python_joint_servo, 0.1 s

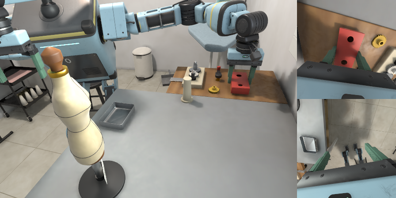R joints 152 10 -90 82 -65 98 -106, 499 5 192, 0 0 -100, 0 -100 0, 110. L joints 56 97 -24 73 98 -89 -40, 380 716 28, -1 0 -100, -34 -94 0, 59. Torso joints 264. Base. Camera 1006 376 410, -83 -2 -56, 4 99 -10
right.servo_j([2.649, 0.168, -1.575, 1.424, -1.135, 1.704, -1.857])
right.gripper.move(0.110)
left.servo_j([0.972, 1.701, -0.413, 1.274, 1.705, -1.555, -0.694])
left.gripper.move(0.059)
torso.move(0.264)
base.move(0.000, 0.000, 0.000)

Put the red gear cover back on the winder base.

right.servo_j([2.650, 0.169, -1.574, 1.426, -1.135, 1.704, -1.856])
left.servo_j([0.990, 1.738, -0.397, 1.300, 1.727, -1.595, -0.692])
left.gripper.move(0.054)
